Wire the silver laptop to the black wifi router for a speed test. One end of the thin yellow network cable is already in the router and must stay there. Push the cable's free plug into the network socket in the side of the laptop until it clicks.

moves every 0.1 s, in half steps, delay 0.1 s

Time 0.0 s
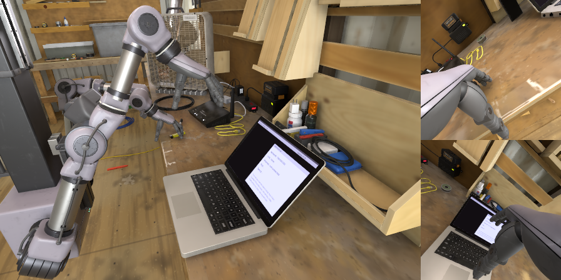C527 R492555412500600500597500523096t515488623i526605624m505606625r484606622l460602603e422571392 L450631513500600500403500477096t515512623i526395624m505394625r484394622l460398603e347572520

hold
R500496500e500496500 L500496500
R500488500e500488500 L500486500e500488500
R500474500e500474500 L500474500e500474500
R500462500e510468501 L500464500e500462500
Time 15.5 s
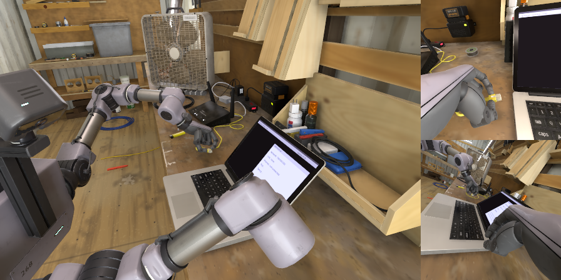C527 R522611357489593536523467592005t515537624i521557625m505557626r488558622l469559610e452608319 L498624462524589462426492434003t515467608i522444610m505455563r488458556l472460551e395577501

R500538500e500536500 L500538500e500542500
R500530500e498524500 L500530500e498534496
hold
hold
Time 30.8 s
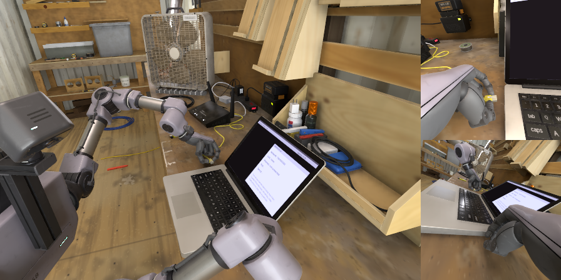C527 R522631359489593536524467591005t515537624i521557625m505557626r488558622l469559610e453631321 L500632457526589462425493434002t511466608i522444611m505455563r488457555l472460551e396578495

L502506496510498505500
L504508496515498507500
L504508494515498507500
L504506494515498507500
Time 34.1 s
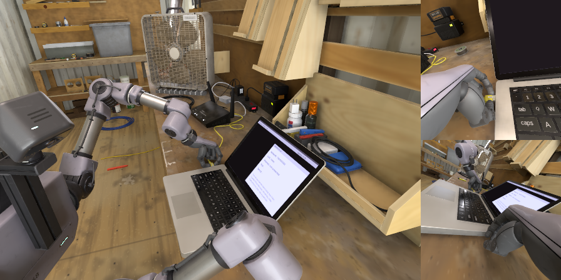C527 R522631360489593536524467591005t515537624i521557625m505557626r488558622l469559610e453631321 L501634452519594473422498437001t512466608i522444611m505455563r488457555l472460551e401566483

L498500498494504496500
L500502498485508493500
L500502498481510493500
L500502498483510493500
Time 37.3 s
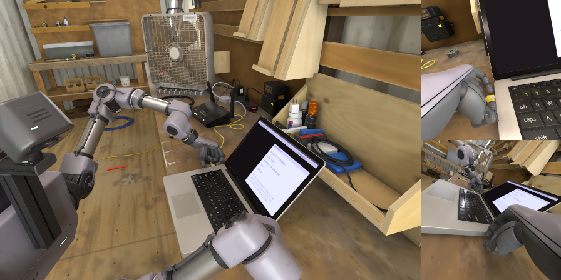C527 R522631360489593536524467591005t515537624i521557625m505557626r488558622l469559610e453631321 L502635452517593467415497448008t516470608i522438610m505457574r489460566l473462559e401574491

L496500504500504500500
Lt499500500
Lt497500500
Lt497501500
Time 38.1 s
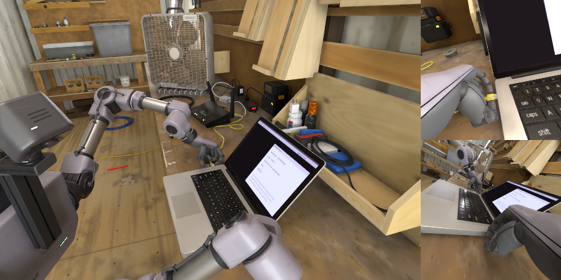C527 R522631359489593536524467591005t515537624i521557625m505557626r488558622l469559610e453631321 L501635453515593466413497451005t515468608i522440610m505457574r489460566l473462559e400576493

Lt501498499i500503498
Lt502492495i500509494m500500497r500500498l500500498
Lt503486492i499514490r500500497
Lt502485492i499514491m500500497l500500497
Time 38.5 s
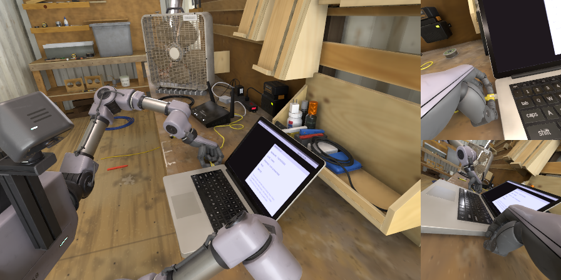C527 R522631359489593536524467591005t515537624i521557625m505557626r488558622l469559610e453631321 L501635453515593466413497451002t515466608i522442610m505457574r489460565l473462559e400576493

Lt502484492i499515491m500500497r500500497
Lm500500497r500500497l500500498
Lm500500497l500500498
Lm500500497r500500497l500500498
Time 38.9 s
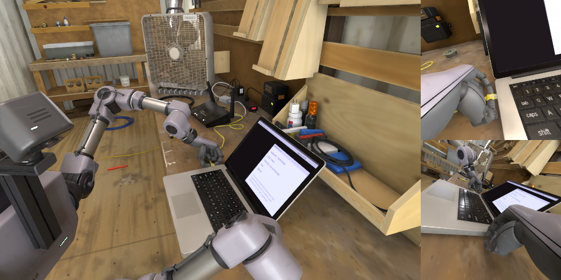C527 R522631359489593536524467591005t515537624i521557625m505557626r488558622l469559610e453631321 L501635453515593466413497451002t515466608i522442610m505457569r489460561l473462556e400576493

hold
Lm500500497r500499497l500499498
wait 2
L500500498494498498500m500499498r500499499l500499498
L500502498490496497500
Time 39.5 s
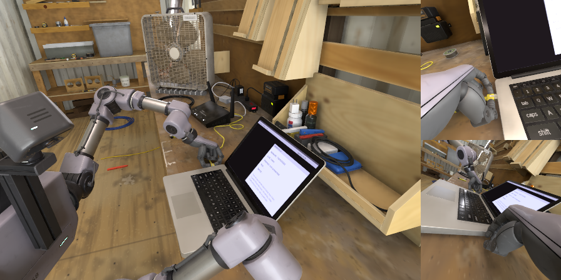C527 R522631359489593536524467591005t515537624i521557625m505557626r488558622l469559610e453631321 L501635453515593466413497451001t515466608i522442610m505457565r488459557l473461553e400576493

L500502498490496497500
L500502496494496498500m500499499r500499499l500499499
hold
L502500496
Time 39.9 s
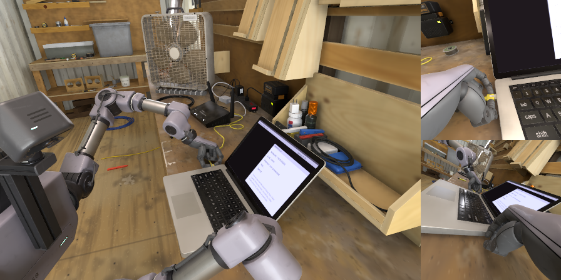C527 R522631360489593536524467591005t515537624i521557625m505557626r488558622l469559610e453631321 L501635453518590461414495449002t515466608i522442610m505455563r488458556l472460551e399579495

L502500494
L502500494
L502502496
hold
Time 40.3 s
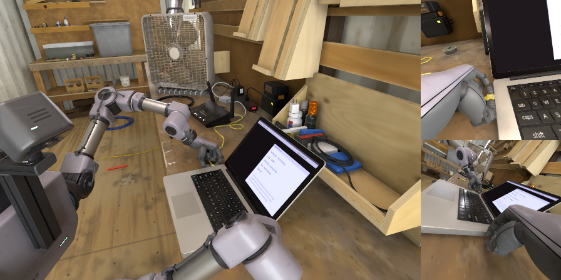C527 R522631360489593536524467591005t515537624i521557625m505557626r488558622l469559610e453631321 L501635452518590461414495449002t515466608i522442610m505455563r488457556l472460550e399578494

L500502496
hold
L500500496
hold
L502500496
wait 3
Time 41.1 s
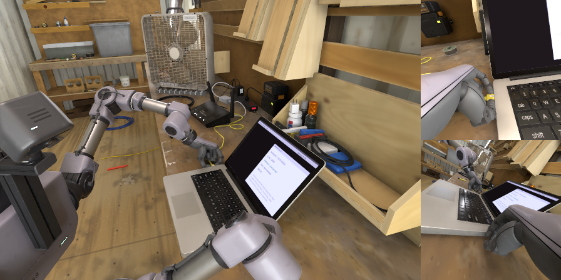C527 R522631360489593536524467591005t515537624i521557625m505557626r488558622l469559610e453631322 L501635451518590461414495449002t515466608i522442610m505455563r488457556l472460550e400577494

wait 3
L500502498
L500502500
L498502502
L498502504
hold
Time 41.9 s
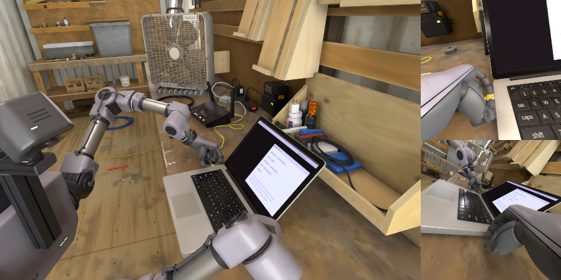C527 R522631359489593536524467591005t515537624i521557625m505557626r488558622l469559610e452631321 L501635452518590460414495449002t515466608i522442610m505455563r488457556l472460550e399578494

L498500504
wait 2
Lt502492496i500508495
Lt500500499i500501500
Lt500501500i500499500
hold
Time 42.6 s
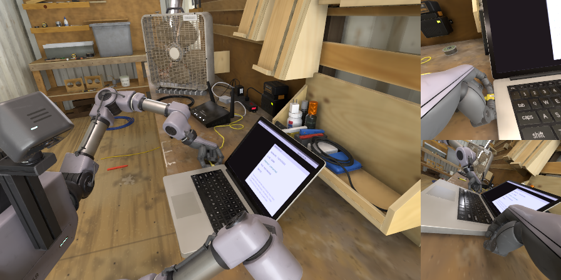C527 R522631359489593536524467591005t515537624i521557625m505557626r488558622l469559610e453631321 L501635452518590460414495449003t515466608i522442610m505455563r488457556l472460550e399579495

Lt500501500i500499500
Lt500501500i500499500
Lt500506500i501495500m500500501
Lt500507500i501492499m500501505r500502505l500501504
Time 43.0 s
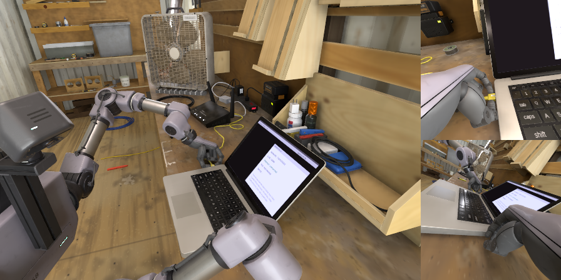C527 R522631360489593536524467591005t515537624i521557625m505557626r488558622l469559610e453631322 L501635452518590461414495449005t515468608i522440610m505455563r488457556l472460550e399579495

Lt500505500i500494499m500501506r500501505
Lm500500506r500500506l500501504
Lm500500506r500501506l500501504
Lm500501505l500501504
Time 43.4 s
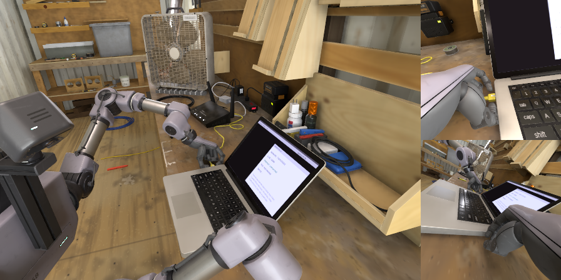C527 R522631359489593536524467591005t515537624i521557625m505557626r488558622l469559610e453631321 L501635452518590461414495449014t515474608i523433609m505456569r488458561l473461555e399579495

Lm500501504l500501504
Ll500501503
R500486494 L498488502r500500501
R501462486 L495464508
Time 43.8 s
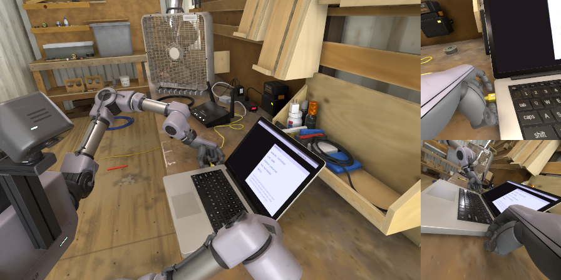C527 R522631359489593536524467591005t515537624i521557625m505557626r488558622l469559610e453631321 L501635452518590461414495449014t515474608i523433609m505457574r489460565l473462559e399579495

R496440478 L487440515
R484428471 L474424522
R476430470 L462422525
R474440474 L454426528
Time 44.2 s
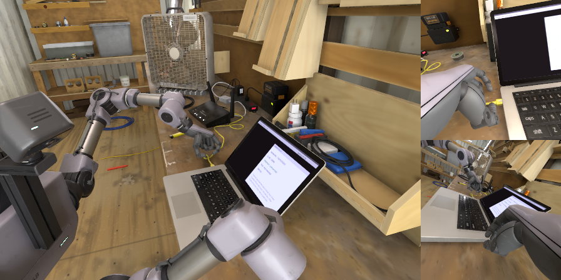C527 R520618354489593536524467591005t515537624i521557625m505557626r488558622l469559610e453623318 L497622456519590461414495449014t515474608i523433609m505457574r489460566l473462560e394579496

R481460483 L458436525
R491482493 L466448521
R498496498 L475464514
L489482507
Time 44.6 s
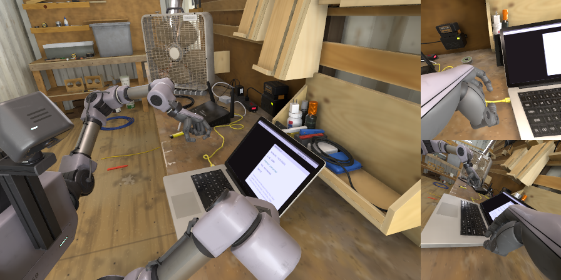C527 R516611351489593536524467591005t515537624i521557625m505557626r488558622l469559610e452619316 L488609461519590460414495449014t515474608i523433609m505457574r489460566l473462560e386582499

hold
hold
hold
hold
hold
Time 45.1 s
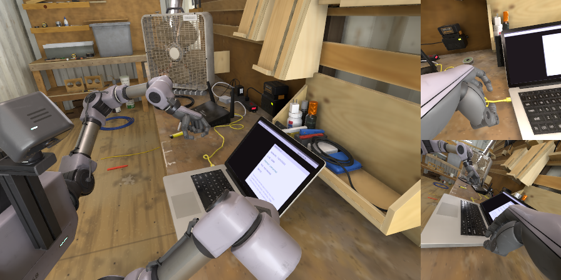C527 R516611351489593536524467591005t515537624i521557625m505557626r488558622l469559610e452620316 L488608461518590461414495449014t515474608i523433609m505457574r489460566l473462560e385582499

hold
hold
hold
R500500502
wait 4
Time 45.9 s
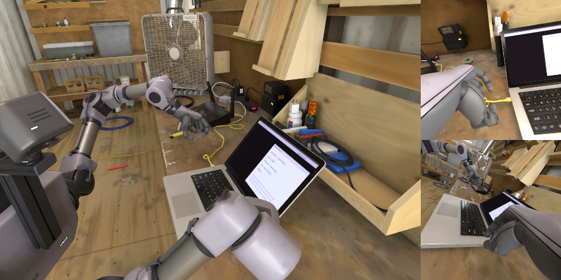C527 R516611352489593536524467591005t515537624i521557625m505557626r488558622l469559610e452620316 L488608461518590461414495449014t515474608i523433609m505457574r489460566l473462560e385582499

hold
hold
hold
hold
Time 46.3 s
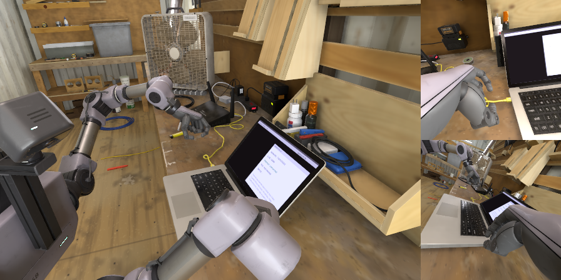C527 R516611352489593536524467591005t515537624i521557625m505557626r488558622l469559610e452620316 L488608461518590461414495449014t515474608i523433609m505457574r489460566l473462560e385582499

hold
hold
hold
hold
